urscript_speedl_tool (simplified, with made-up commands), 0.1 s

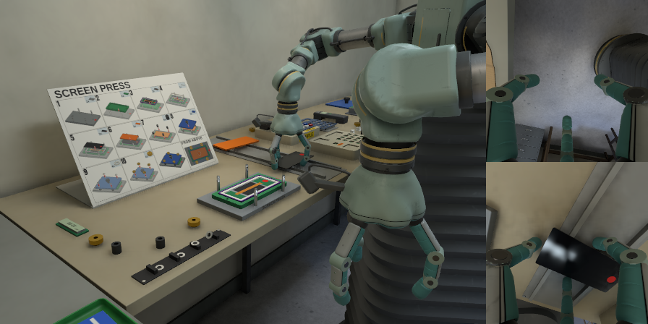R 129 409 1153, 0 100 0, 65 0 76, 89, tips 0 -52 146, 46 26 146, -45 26 146. L 165 309 433, 1 100 -1, -12 1 99, 95, tips 0 55 146, 48 -28 146, -48 -27 147. Base. Camera 1229, 0 34 94, 100 0 0

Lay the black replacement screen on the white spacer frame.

right: speedl(in_tool([0.000, 0.000, 0.000, 0.00, 0.00, 0.00]), a=5)
right: rq_move(106)
right: set_thumb([0.000, 0.043, 0.000])
right: set_index([-0.043, -0.023, 0.000])
right: set_middle([0.043, -0.023, 0.000])
left: speedl(in_tool([0.000, 0.000, 0.000, 0.00, 0.00, 0.00]), a=5)
left: rq_move(84)
left: set_thumb([0.000, 0.000, 0.000])
left: set_index([0.000, 0.000, 0.000])
left: set_middle([0.000, 0.000, 0.000])
set_base([0.000, 0.000, 0.00])
